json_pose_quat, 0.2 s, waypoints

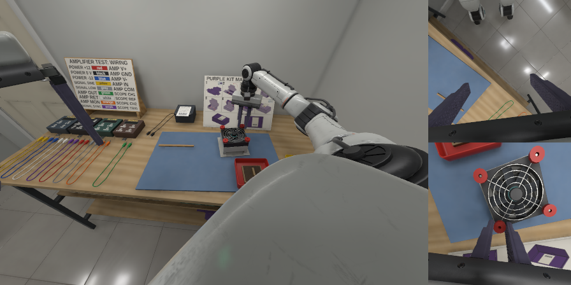R 438 -603 108, 0 0 -100, 93 36 0, 24. L 441 15 363, 0 0 -100, 0 100 0, 128. Base. Head -47 43. Camera 127 -60 548, 50 -53 -68, -73 -69 0
{"right": {"position": [0.438, -0.603, 0.108], "rotation": [0.000, -0.568, -0.823, -0.001], "gripper": 0.024}, "left": {"position": [0.441, 0.015, 0.363], "rotation": [0.001, -0.001, 1.000, 0.000], "gripper": 0.128}, "base": [0.000, 0.000, 0.000], "head": [-0.812, 0.749]}

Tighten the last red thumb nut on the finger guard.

{"right": {"rotation": [0.000, -0.747, -0.665, -0.001], "gripper": 0.000}}
